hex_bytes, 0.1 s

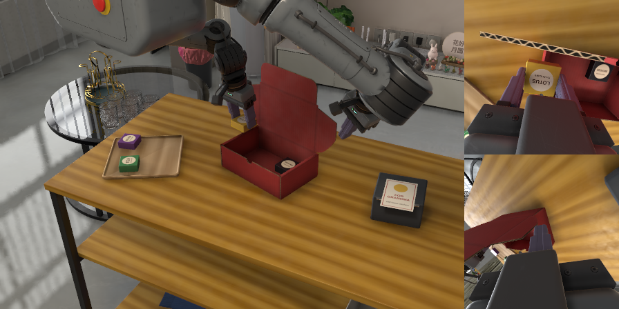R 256 757 1250, -24 88 40, 52 47 -72, 0. L -2 818 1445, 15 98 14, 69 0 -72, 53. Base. Camera 933, -2 54 84, 100 4 0

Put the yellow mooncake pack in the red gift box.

800800800800800800FF982C92F81580080080078B800800800
